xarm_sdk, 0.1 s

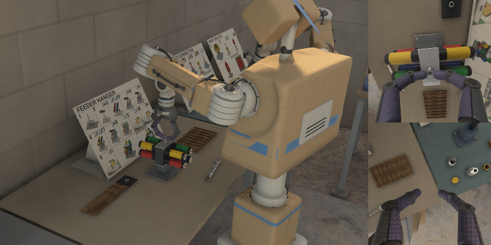R 388 -367 243, 34 -6 -94, -17 -99 0, 34, tips 0 -26 146, 0 25 146. L 413 120 139, 0 0 -100, 97 23 0, 10, tips 0 14 130, 0 -12 131. Base. Camera -615 1138 894, 61 -67 -43, -72 -69 4
right.set_servo_cartesian([387.5, -366.9, 242.7, -179.9, -20.0, -9.6])
right.set_gripper_position(230)
right.move_thumb(0.0, -25.6, 145.9)
right.move_index(0.0, 25.1, 146.1)
left.set_servo_cartesian([413.1, 119.8, 139.2, 179.9, 0.0, 103.4])
left.set_gripper_position(68)
left.move_thumb(0.0, 14.4, 129.7)
left.move_index(0.0, -12.2, 130.6)
base.move(0.0, 0.0, 0.0)

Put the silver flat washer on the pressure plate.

right.set_servo_cartesian([387.5, -366.9, 242.7, -180.0, -20.0, -9.6])
right.set_gripper_position(228)
right.move_thumb(0.0, -25.3, 145.9)
right.move_index(0.0, 24.6, 146.0)
left.set_servo_cartesian([413.0, 120.3, 132.0, 179.9, 0.0, 103.4])
left.set_gripper_position(0)
left.move_thumb(0.0, 11.4, 127.8)
left.move_index(0.0, -7.9, 128.1)
base.move(0.1, -0.1, 0.0)
